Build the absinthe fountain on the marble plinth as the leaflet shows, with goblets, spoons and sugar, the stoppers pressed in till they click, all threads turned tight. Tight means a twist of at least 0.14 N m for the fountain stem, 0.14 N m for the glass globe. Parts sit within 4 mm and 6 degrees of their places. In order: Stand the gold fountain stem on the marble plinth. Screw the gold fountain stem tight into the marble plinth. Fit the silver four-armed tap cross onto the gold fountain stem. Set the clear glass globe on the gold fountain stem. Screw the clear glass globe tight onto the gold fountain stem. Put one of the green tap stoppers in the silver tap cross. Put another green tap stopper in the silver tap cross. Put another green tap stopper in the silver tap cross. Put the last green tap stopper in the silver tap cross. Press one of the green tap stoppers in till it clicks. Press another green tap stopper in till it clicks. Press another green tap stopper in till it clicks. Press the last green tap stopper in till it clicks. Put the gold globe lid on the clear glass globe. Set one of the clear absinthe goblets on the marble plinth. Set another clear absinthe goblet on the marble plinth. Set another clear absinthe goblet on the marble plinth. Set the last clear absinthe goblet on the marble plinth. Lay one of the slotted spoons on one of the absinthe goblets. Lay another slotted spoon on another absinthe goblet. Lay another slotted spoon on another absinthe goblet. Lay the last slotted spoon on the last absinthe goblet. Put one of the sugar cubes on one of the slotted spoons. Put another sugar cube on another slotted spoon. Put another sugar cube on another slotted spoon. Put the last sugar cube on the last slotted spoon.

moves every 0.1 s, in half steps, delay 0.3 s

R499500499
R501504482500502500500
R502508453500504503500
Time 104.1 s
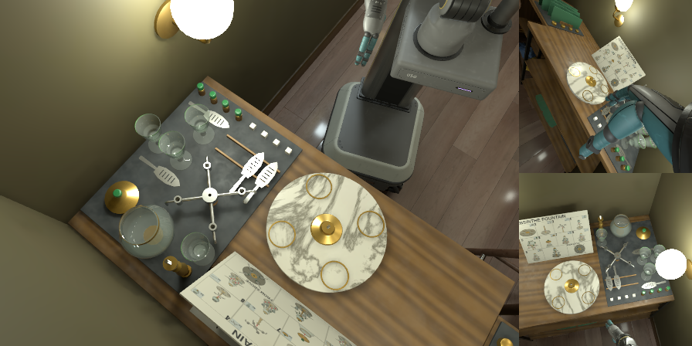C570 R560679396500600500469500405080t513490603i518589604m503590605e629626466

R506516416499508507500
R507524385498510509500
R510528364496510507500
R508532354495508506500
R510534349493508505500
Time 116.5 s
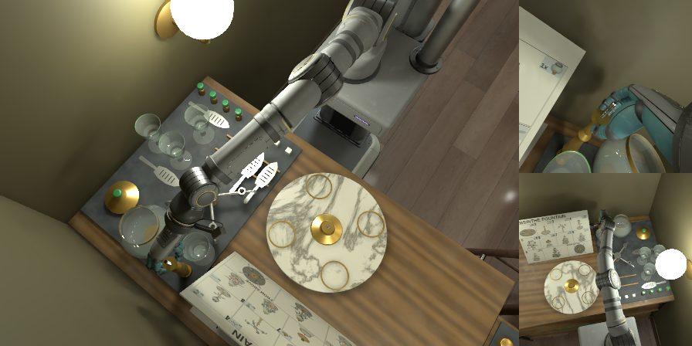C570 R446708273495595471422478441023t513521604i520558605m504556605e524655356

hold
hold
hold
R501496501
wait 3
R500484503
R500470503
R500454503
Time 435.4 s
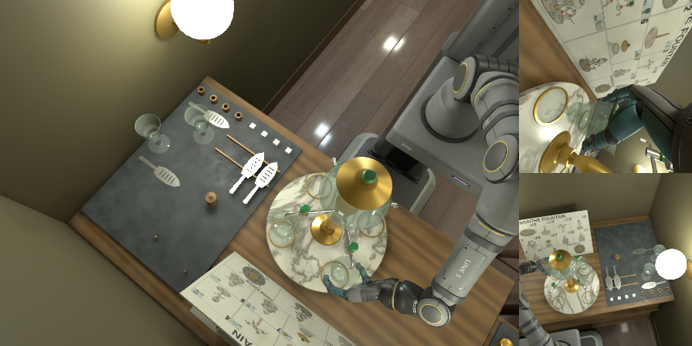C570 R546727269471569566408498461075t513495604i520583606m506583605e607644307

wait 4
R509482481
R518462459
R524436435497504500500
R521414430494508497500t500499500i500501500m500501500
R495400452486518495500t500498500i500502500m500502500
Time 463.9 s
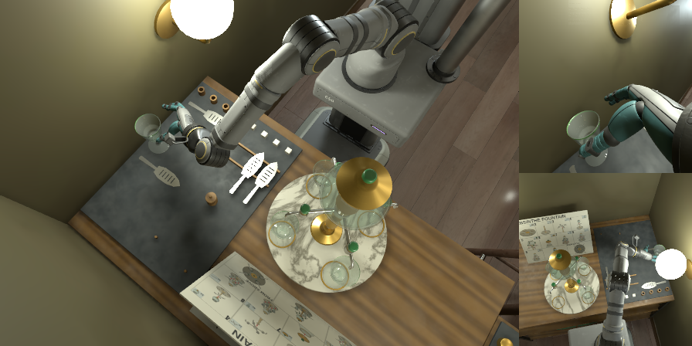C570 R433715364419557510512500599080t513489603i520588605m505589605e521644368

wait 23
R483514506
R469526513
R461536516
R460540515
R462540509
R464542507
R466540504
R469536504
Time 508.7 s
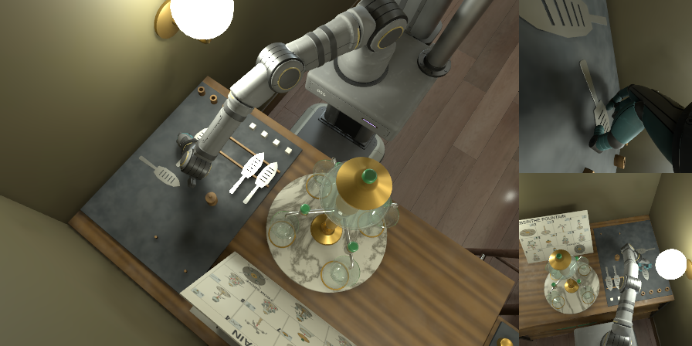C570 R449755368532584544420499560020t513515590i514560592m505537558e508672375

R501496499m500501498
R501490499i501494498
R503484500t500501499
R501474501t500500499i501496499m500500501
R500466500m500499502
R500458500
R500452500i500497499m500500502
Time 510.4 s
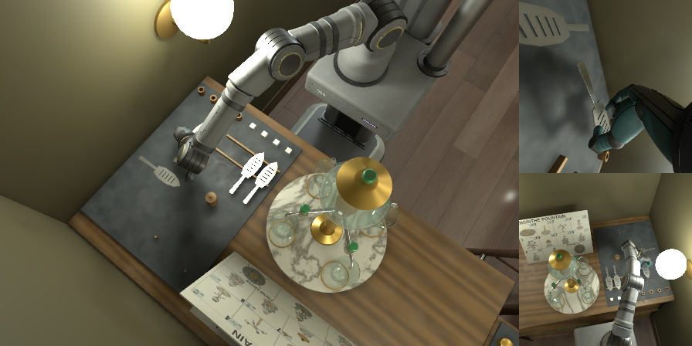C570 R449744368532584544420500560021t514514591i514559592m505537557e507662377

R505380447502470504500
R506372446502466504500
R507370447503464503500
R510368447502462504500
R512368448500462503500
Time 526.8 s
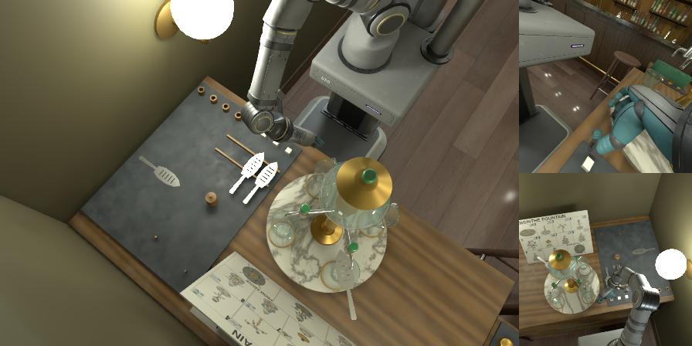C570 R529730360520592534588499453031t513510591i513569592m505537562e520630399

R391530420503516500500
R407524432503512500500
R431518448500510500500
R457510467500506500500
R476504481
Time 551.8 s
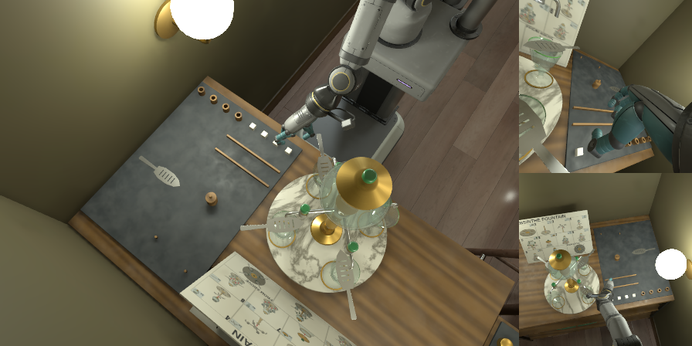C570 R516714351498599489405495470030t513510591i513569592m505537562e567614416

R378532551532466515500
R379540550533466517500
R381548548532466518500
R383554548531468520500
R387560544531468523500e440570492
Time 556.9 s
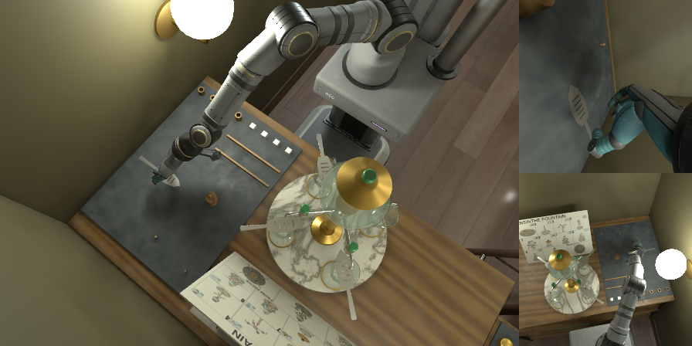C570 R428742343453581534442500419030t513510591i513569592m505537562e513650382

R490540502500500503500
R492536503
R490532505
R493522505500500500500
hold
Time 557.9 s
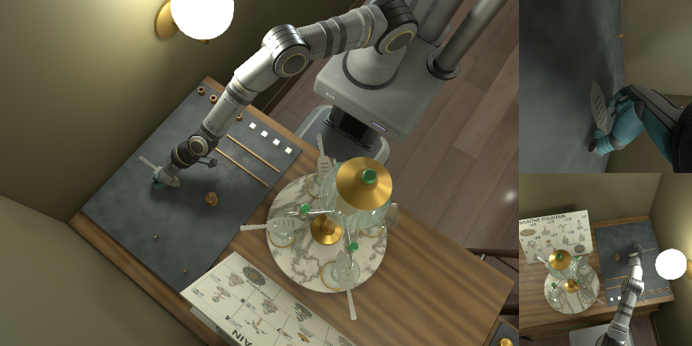C570 R424755343452581535441500419030t512510591i513569592m505537562e510663380

Rt501505500
Rt502505500i501495500
Ri501495500
hold
Rt501503500i500495500
Ri501495500
Rt501500500
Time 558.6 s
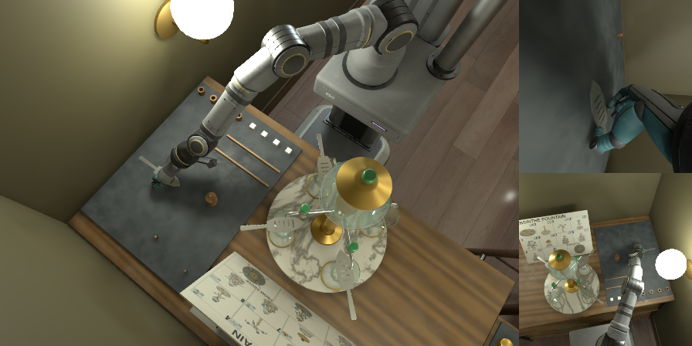C570 R424755343452581534442500419024t512514591i513565591m505537562e510664380

Rt501497500i501495500
Rt500497500
Ri501495500
Ri501495500
Ri501495500
Ri501495500
R503506503i501494500
hold
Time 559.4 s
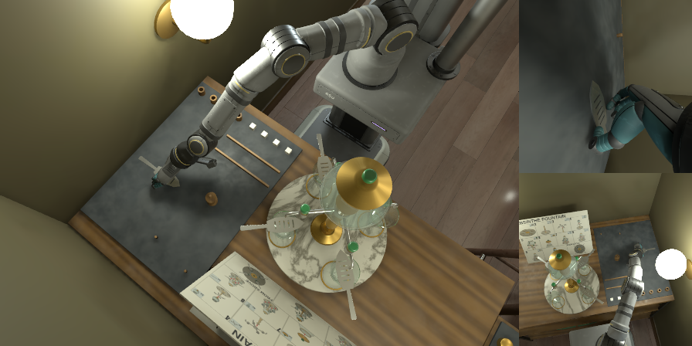C570 R424754343452581534442499419023t513513591i514561592m505537562e510664380

hold
Ri501494499
hold
Ri501494499
hold
Ri501494500
hold
Ri500496500
Rt501503499i501497498
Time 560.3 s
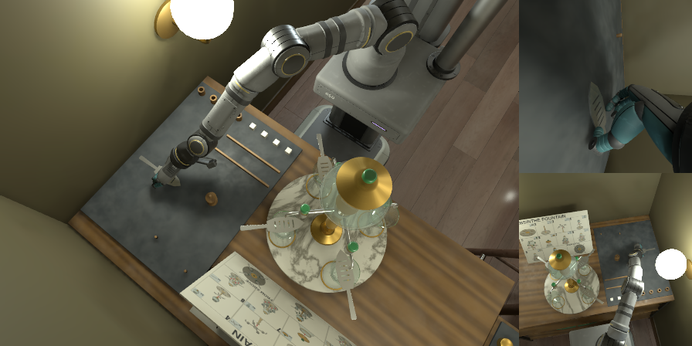C570 R424754343452581534441499419021t513513591i514558592m505537562e510664380

Rt501505499i501495497m500500497
hold
hold
Rm500500497
hold
hold
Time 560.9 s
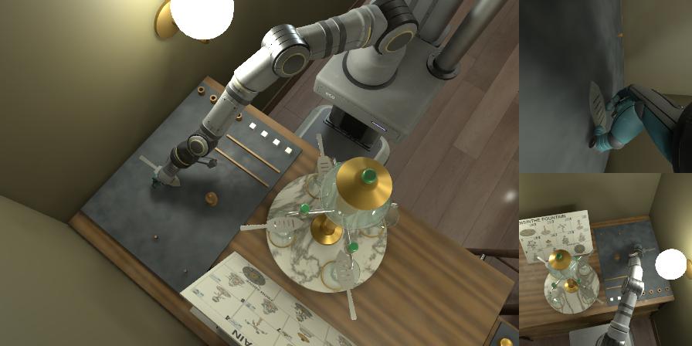C570 R424754343452581534441500419020t513515591i514559592m505537560e510664380

R500500500t500502499m500500497
R500494500t500501499i501493498
R500488500
R500480500i501494498
R500470500t500501499i501495499m500500501
R500462500m500500502
R500454500e506462503
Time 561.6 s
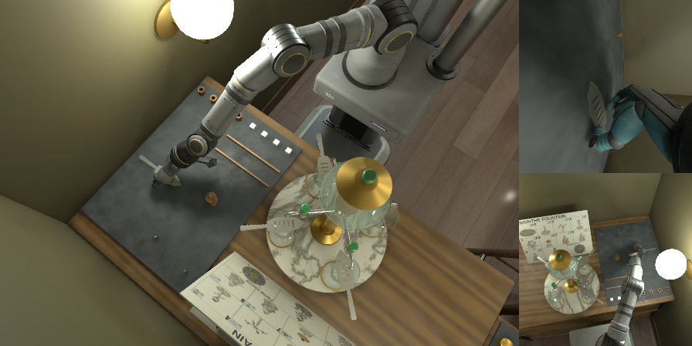C570 R424754343452581535442500419020t513515591i514559592m505537555e510663380

R500452500
R501464501
hold
hold
hold
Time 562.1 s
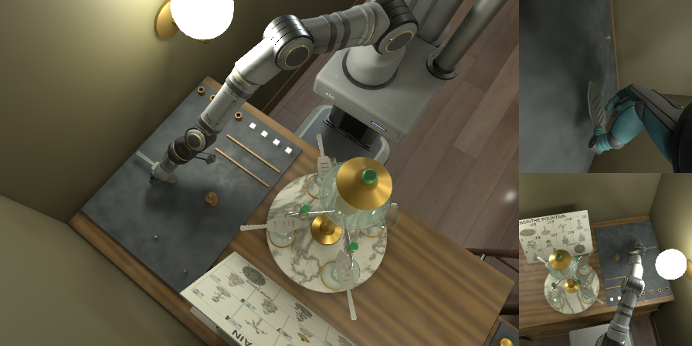C570 R424747343452581534442500419021t513514591i514559592m505537556e511657380

R500498500
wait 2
R507504501500510500500
R514510502499520499500
R523516502499530499500
R529518504499538499500
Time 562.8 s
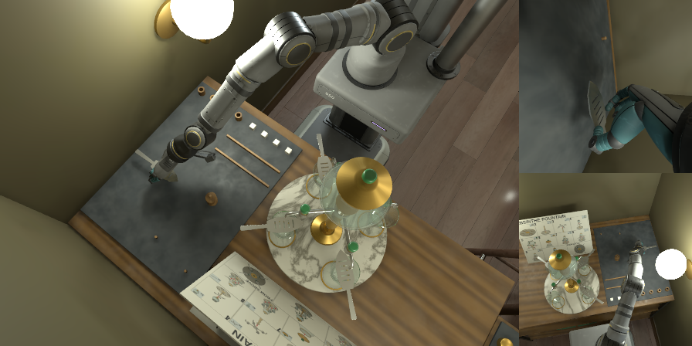C570 R424744343452581535441500419021t513514591i514559592m505537556e512654380

R537520507499544499500
R540520509500548500500
R544518511500548500500
R546516512500548500500
R549512515500548500500
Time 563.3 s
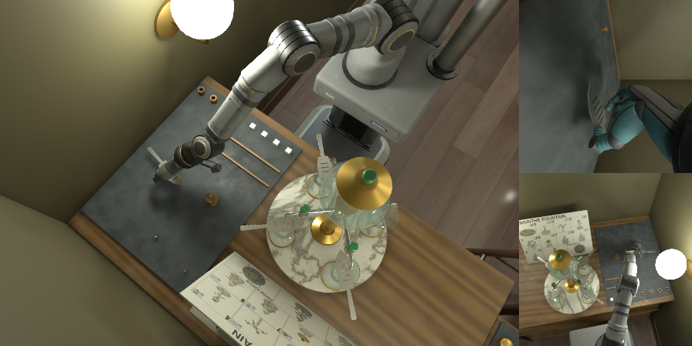C570 R429747344461582542427500432021t513514591i514559592m505537556e514655375

R552512517499550501500
R552510517500548503500
R550510519500546503500
R542508516501538501500
R532506513501530501500
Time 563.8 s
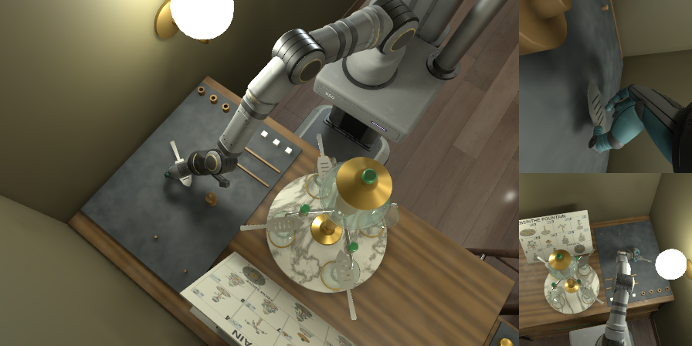C570 R438750347476582552408499460021t513514591i514559592m505537556e516656371

R519502509500518500500
R510500504500510500500
hold
R501500501
hold
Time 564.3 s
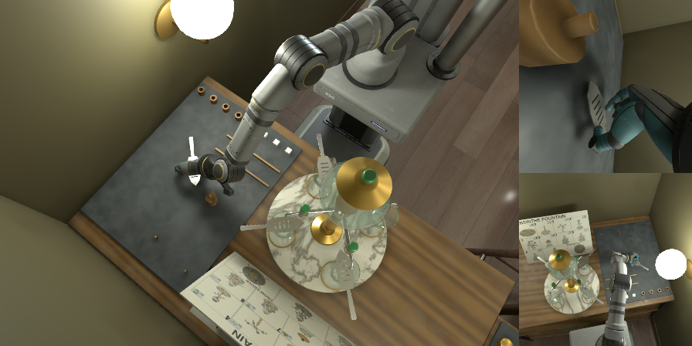C570 R447752350489582557401498485021t513514591i514559592m505537556e518657368

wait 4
R501498499
R503498497
R507500495
R511500494
R514502491500498497500
R515502489
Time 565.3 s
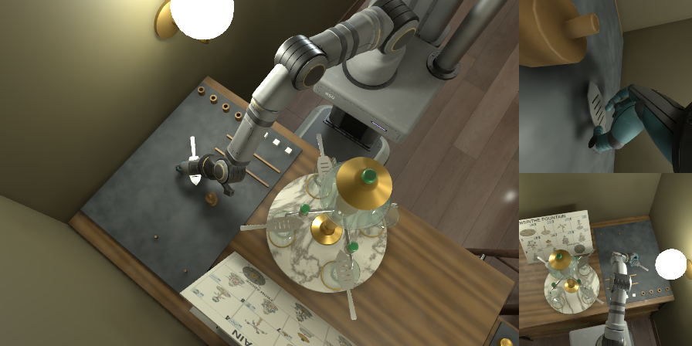C570 R447752350490582557401498486021t513514591i514559592m505537556e518657368

R512502492
R510500495
R506502497
R501506499
R500508500
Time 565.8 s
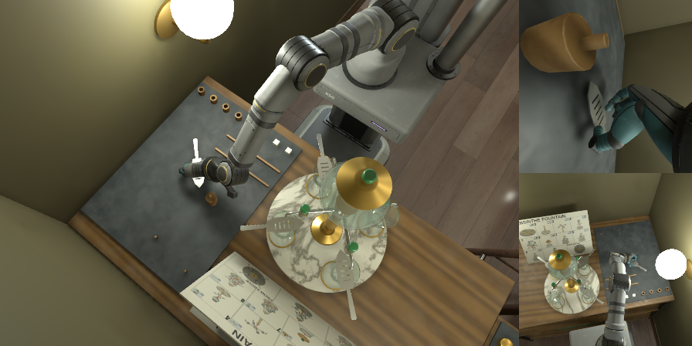C570 R450752348491582557401499485021t513514591i514559592m505537556e518657367

R500508500
R500506500
hold
hold
hold
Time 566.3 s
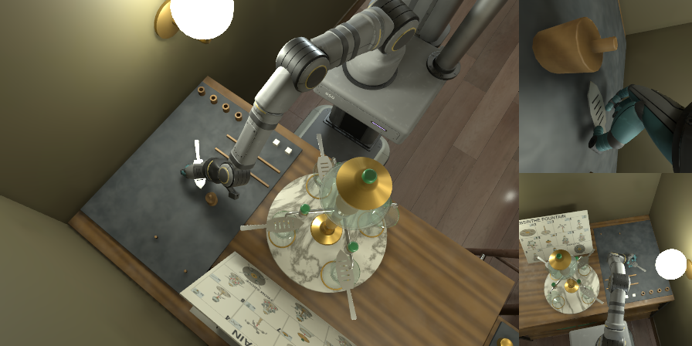C570 R451753348491582557401499485021t513514591i514559592m505537556e518657367

Rt499501500i501497499
Ri500499500
Rt500499500i500501500
Rt500498500
Rt500497500i500504500m500500501
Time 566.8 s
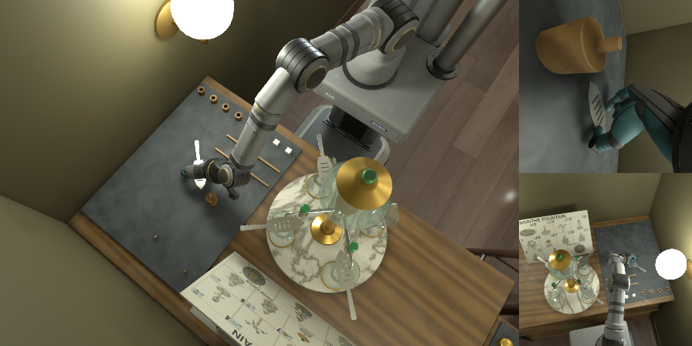C570 R451754348491582557401499485021t513514591i514559592m505537556e518658367

Rt498496500i499508499m500500503
Rt499498500m500500504
Rt501501499m500500504
Rm500500503
hold
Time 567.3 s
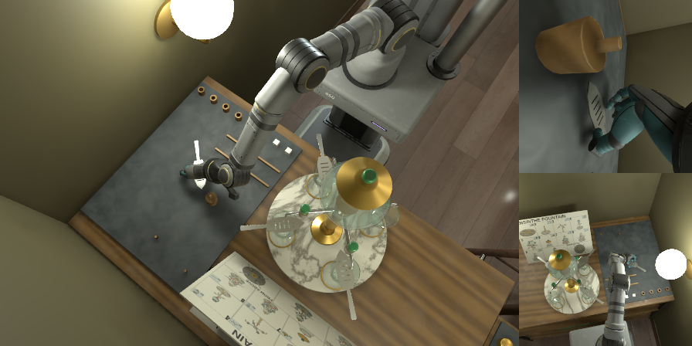C570 R451754348491582557401499485025t513511591i514563592m505537558e518658367

hold
R497478506497498500500
R494458513492494500500t499497501i499502500
R481442526482490499500
R473440535472486499500
R465444541466486499500t500499500i500501500
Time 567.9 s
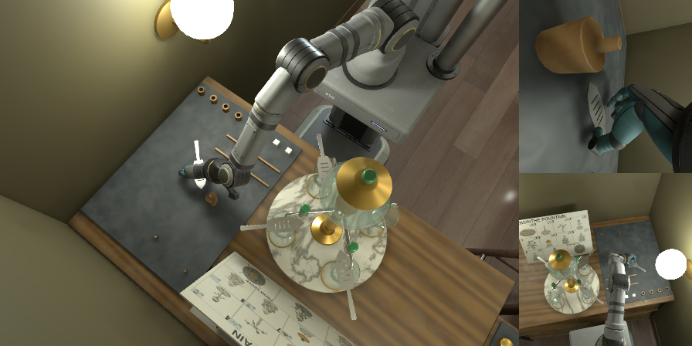C570 R451754348491582557401499485027t514512590i513567592m505537562e518657367

R465452539464488497500
R470462533469490496500
R476474524474494496500
R484484515
hold
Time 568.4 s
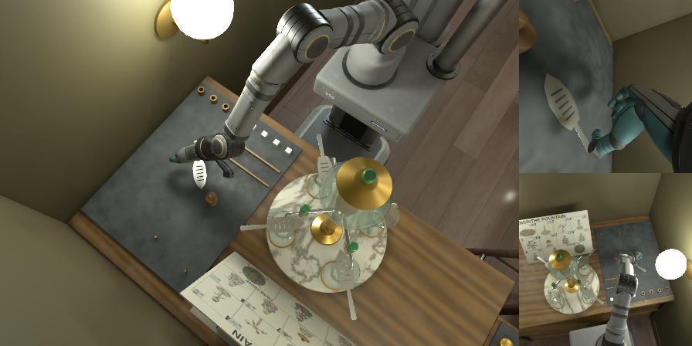C570 R446744353487590543402496478031t513509591i513569592m505537562e518642376

hold
hold
hold
B500504500
B500516500
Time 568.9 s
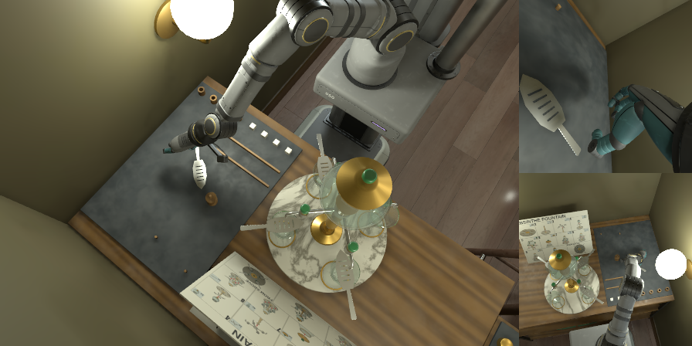C570 R442740357487595530403495476031t513509591i513569592m505537562e518639381

B500532500
B500545500
B499551500
B499550500
B500543500
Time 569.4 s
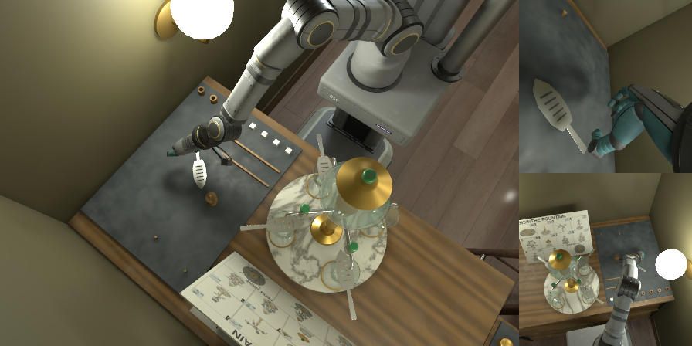C570 R447740353488595529403495476031t513509591i513569592m505537562e523639377

B500529500
B500512500
hold
hold
hold
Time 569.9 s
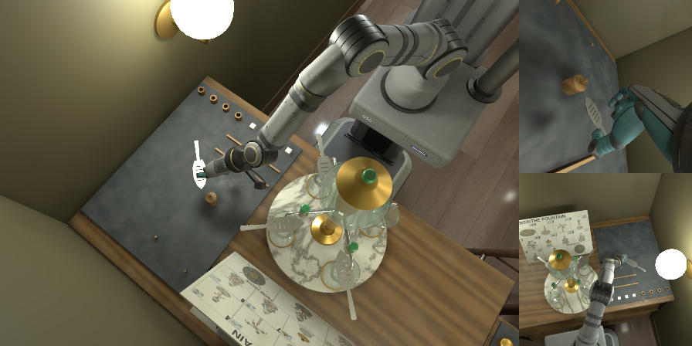C570 R466739339487595530403494476031t513509591i513569592m505537562e542639363

hold
hold
hold
R489494506491498498500
R479488514481496497500
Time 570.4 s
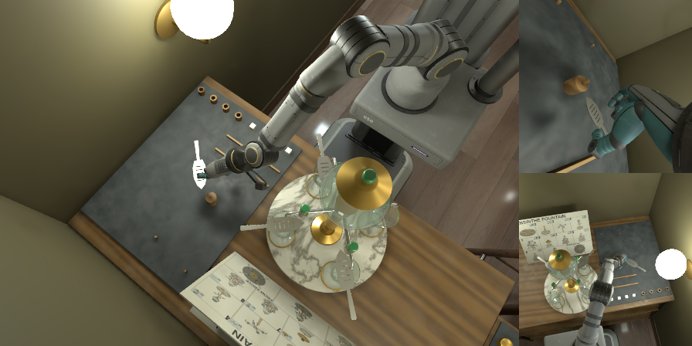C570 R467740338487595530403494476031t513509591i513569592m505537562e543639363

R466484520469496496500
R457484526460494493500
R452488526456494489500
R452494526453496487500
R453500525453498487500
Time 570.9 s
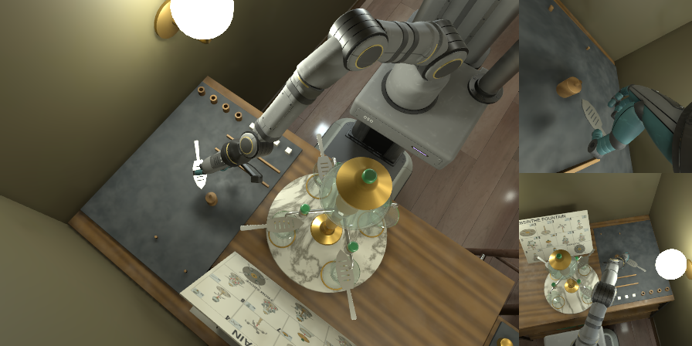C570 R463738340488598519404493475031t513509591i513569592m505537562e542638366

R455506526453498487500
R460512526451500485500
R466516529452500484500
R473520530452504484500
R482522532454506482500
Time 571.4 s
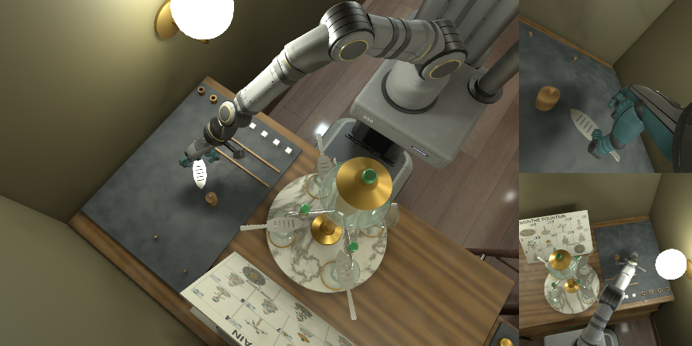C570 R454738344496599486404493475031t513509591i513569592m505537562e538641373

R492522533455510484500
R503520532458512484500
R509516529465512488500
R511510524474512490500
R509506514483508492500
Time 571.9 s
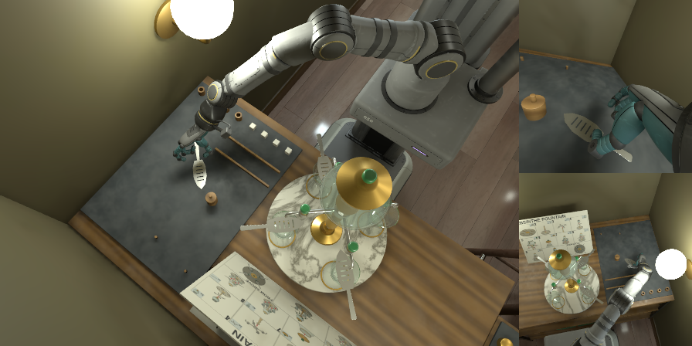C570 R451742349506589456402497480031t513509591i513569592m505537562e533651382

R507502507
hold
R501500501
hold
hold
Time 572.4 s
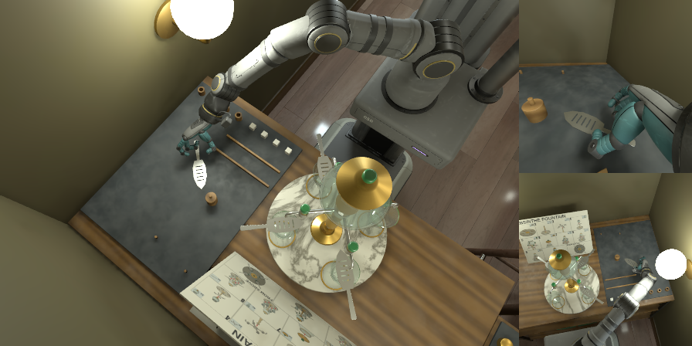C570 R452743353508581442401500486031t513509591i513569592m505537562e532654388

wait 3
R497514489
R495530479500498500500
R493540475
R493540478
R495538482499498501500
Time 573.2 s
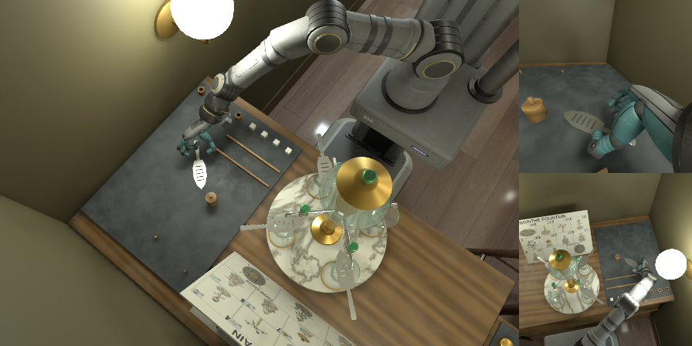C570 R452745352508581442401500486031t513509591i513569592m505537562e532655388

R498534485
R501534487
R501530490
R501522493
hold
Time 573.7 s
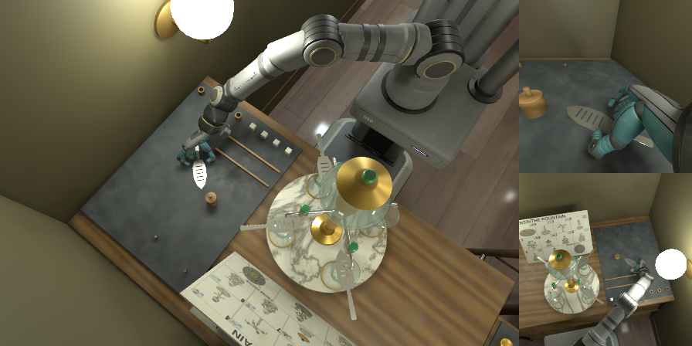C570 R451752349509581442401500485031t513509591i513569592m505537562e530663386

hold
hold
Rt499504500i500495500
hold
hold
Rt500504500i501495500
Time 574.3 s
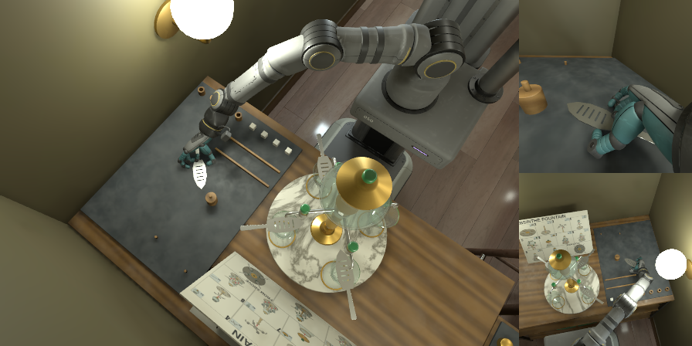C570 R451755348509581442401500485031t514509591i513569591m505537562e530667386

Rt500506500i501495500
Ri501495500
Rt499506500i500495500
Ri500495500
Ri500495500
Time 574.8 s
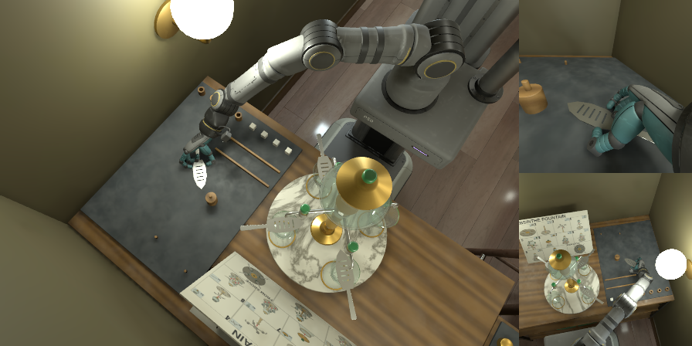C570 R451755347509581442401500485025t515512591i514562591m505537562e530667386

Rt498500500i500499500
Rt499502499i501497499m500500499
Rt499503499i501496499m500500497
Rt499504499i501495499
Rm500500497
Rt498504499m500500497
hold
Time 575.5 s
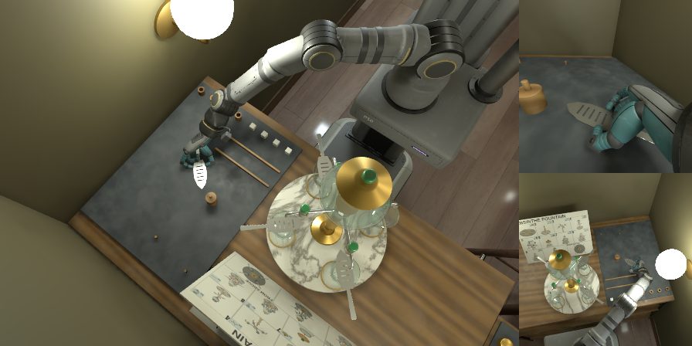C570 R451755347509581442401500485021t515514591i515560591m505537560e530667386

hold
R500500497m500500497
R500494497t498503499
R500488497m500501498
R501480499i500495498
R500470500t500501499i500496499m500500501
R500462500m500500502
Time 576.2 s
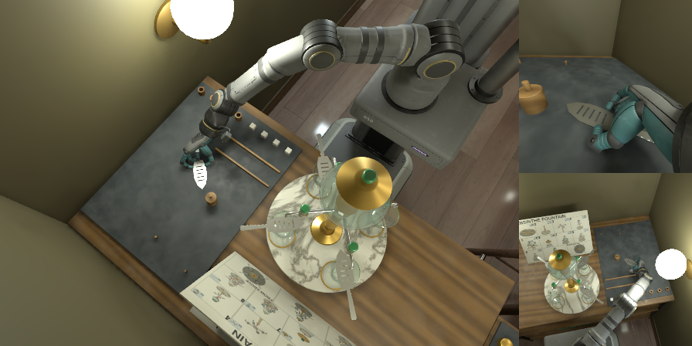C570 R451755347509581442401500485021t514515591i514560592m505537554e530666386

R500456500
R500452500m500500502
R500462500
hold
hold
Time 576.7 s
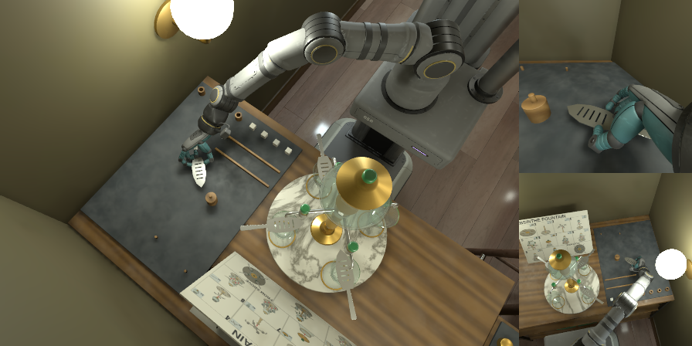C570 R451748347509581442401500485021t514515591i514560592m505537556e531661386

hold
hold
hold
B496498500
B485493500
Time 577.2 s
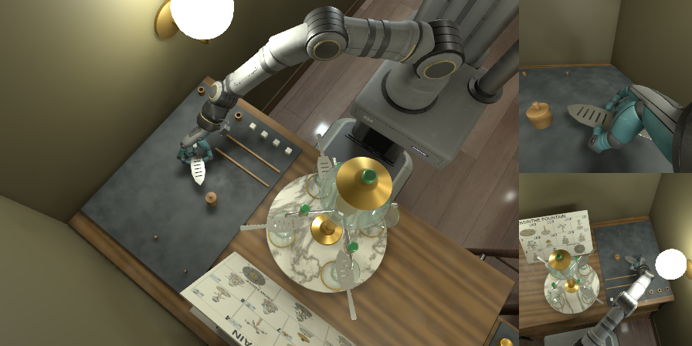C570 R451745347509581442401500485021t514515591i514560592m505537557e531657386

B471487499
R502496507500500500500 B464484499
B467485500
B479491500
R500502494
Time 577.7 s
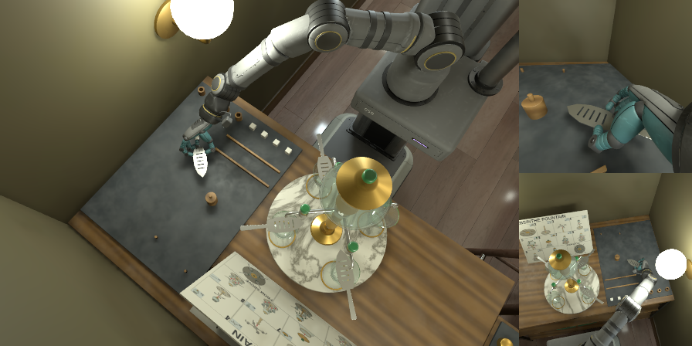C570 R453745356509581442401500485021t514515591i514560592m505537557e533657393

hold
hold
hold
hold
hold
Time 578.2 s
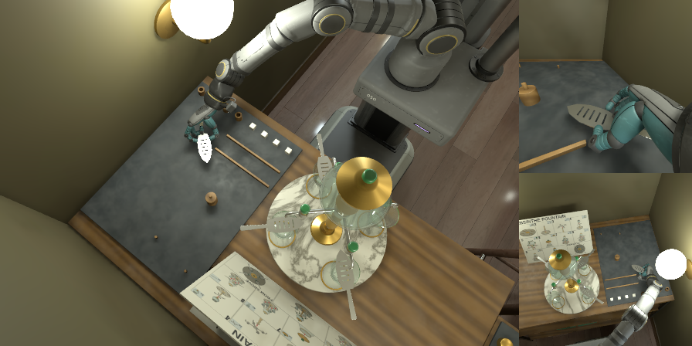C570 R455745364509581442401500485021t514515591i514560592m505537557e535657403

hold
R503482479501506499500
R506462454503514497500
R514436429503524494500
R521418411503530494500
R535404405504532493500
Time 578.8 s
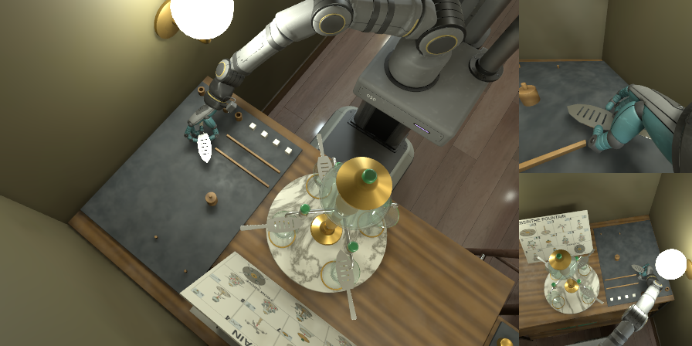C570 R455744364509581442401500485021t514515591i514560592m505537557e535656402

R548398406504534493500
R562394416504534493500
R574394427504534493500
R586394441504532496500
R595396451503532497500
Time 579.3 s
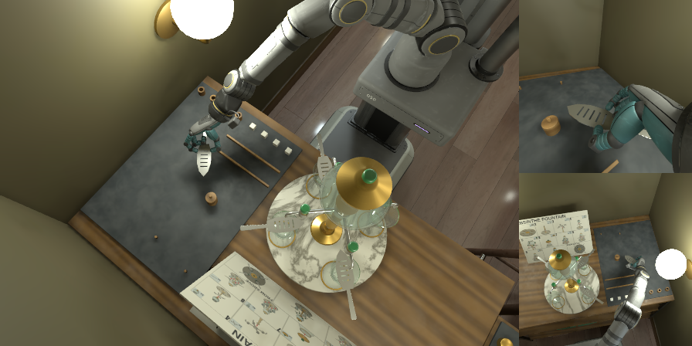C570 R458731349501582443400503503021t514515591i514560592m505537557e542640395

R603398464503530497500
R609402475500530497500i500496498e621422488
R616408489500528497500t501502499m500500499e621430510
R620412496500528497500e619438530
R626418504500528500500e610446551
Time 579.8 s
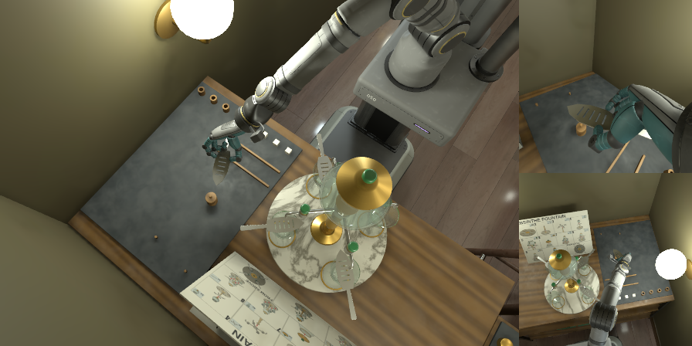C570 R475707335490583446404507527021t514515591i514560592m505537557e562620381

R628424508500528500500
R631432513500528503500
R632436515500528503500
R635444517500530503500
R638450517500532503500
